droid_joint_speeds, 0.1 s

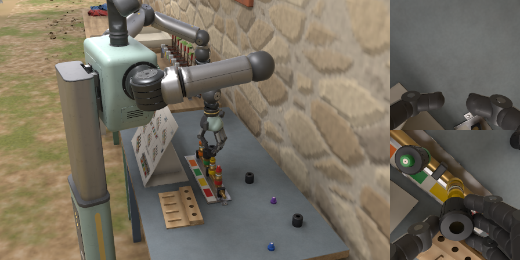R joints 101 19 -112 123 -70 -2 -113, 384 -67 171, 1 -2 -100, 57 -82 2, 31, tips 0 -24 145, 23 18 146, 0 25 147, -23 17 146. L joints 112 47 -128 93 -66 13 -97, 559 345 198, 1 0 -100, 63 -77 1, 20, tips 0 20 129, 23 -102 129, 0 -18 130, -23 -102 129. Torso joints 858. Base. Camera -346 -1374 1006, 40 80 -45, 89 -45 0

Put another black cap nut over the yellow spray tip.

[-0.17, -0.07, -0.14, -0.14, 0.10, -0.21, -0.09, 0.88, 0.000, 0.000, 0.000, 0.000, 0.000, 0.000, 0.000, 0.000, 0.000, 0.000, 0.000, 0.000, -0.02, 0.00, 0.00, 0.00, 0.01, -0.01, 0.01, 0.84, 0.000, 0.000, 0.000, 0.000, 0.000, 0.000, 0.000, 0.000, 0.000, 0.000, 0.000, 0.000, 0.009, 0.000, 0.000, 0.00]
